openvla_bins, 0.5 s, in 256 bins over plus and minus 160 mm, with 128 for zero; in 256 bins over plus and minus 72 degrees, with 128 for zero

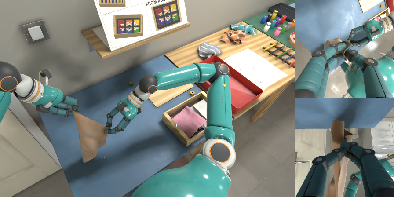R -151 121 770, -66 73 19, 60 65 -46, 0, tips 0 -3 145, 12 -1 145, -12 4 148. L -239 35 633, 33 34 88, 94 -22 -26, 0, tips 0 5 146, 12 -5 147, -12 -2 147. Base. Camera 862, 3 -63 -78

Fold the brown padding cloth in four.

144 119 127 136 135 125 0 128 128 128 128 128 128 128 128 128 131 135 129 117 110 108 0 128 128 128 128 128 128 128 128 128 128 128 128
